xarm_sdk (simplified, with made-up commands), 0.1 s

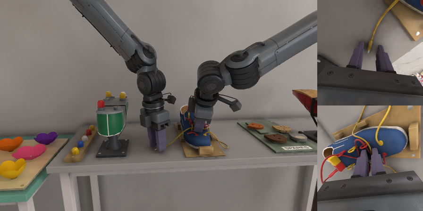R 350 6 72, 54 0 -84, -82 20 -53, 12. L 329 145 20, 6 -8 -100, -83 -55 -1, 31. Base. Camera -310 172 311, 97 -5 -24, -6 -100 -2
right.set_servo_cartesian([350.5, 5.9, 72.0, -147.7, 6.5, -99.8])
right.set_gripper_position(113)
left.set_servo_cartesian([328.8, 144.9, 20.3, -179.7, -5.4, -56.5])
left.set_gripper_position(280)
base.move(0.0, 0.0, 0.0)

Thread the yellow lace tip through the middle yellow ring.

right.set_servo_cartesian([351.2, 4.5, 70.7, -147.6, 6.3, -99.8])
left.set_servo_cartesian([336.9, 133.4, 15.4, -180.0, -1.7, -58.4])
left.set_gripper_position(142)
